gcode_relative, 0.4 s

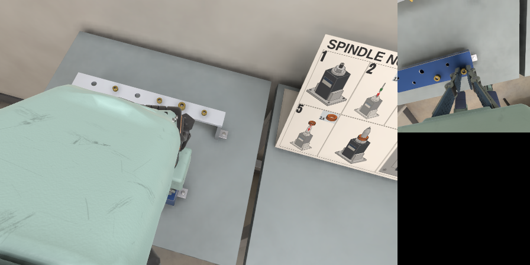R 420 94 81, 0 0 -100, 24 -97 0, 16. Base. Camera 299 -10 703, 39 15 -91, 49 -87 7

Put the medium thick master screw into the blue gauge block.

G91 G1 X0.0 Y0.0 Z0.0 A0.0 B0.0 C0.0 S29.6
